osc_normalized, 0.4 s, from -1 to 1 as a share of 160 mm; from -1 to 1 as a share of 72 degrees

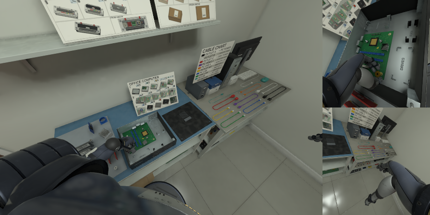R 409 -409 434, 0 0 -100, 100 0 0, 96, tips 15 -12 123, 21 106 124, 4 106 125, -13 107 122, -28 104 102. L 287 319 44, -21 -3 -98, -97 -8 21, 22, tips 15 -28 124, 24 -64 125, 5 -65 124, -10 -41 59, -22 -42 54. Base. Camera 121 28 788, 60 24 -76, 37 -93 0

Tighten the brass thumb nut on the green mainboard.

[0.000, 0.000, 0.000, 0.000, 0.000, 0.000, -1.00, 0.000, 0.000, 0.000, 0.000, 0.000, 0.000, 0.000, 0.000, 0.000, 0.000, 0.000, 0.000, 0.000, 0.000, 0.000, -0.002, 0.000, -0.003, -0.004, -0.001, 0.049, 0.50, 0.001, 0.007, 0.000, 0.000, -0.012, -0.002, 0.006, -0.008, 0.005, 0.000, 0.001, 0.028, 0.005, 0.014, 0.019, 0.000, 0.000, 0.000]
